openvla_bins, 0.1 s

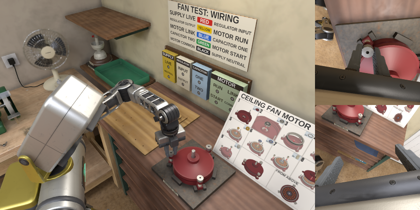R -21 306 543, 57 8 82, 82 -18 -55, 110. L 56 197 970, 7 80 60, 93 -27 25, 23. Base. Camera 831, -7 -80 -60

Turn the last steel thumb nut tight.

128 128 128 128 128 128 255 128 128 128 128 133 132 0 128 128 128
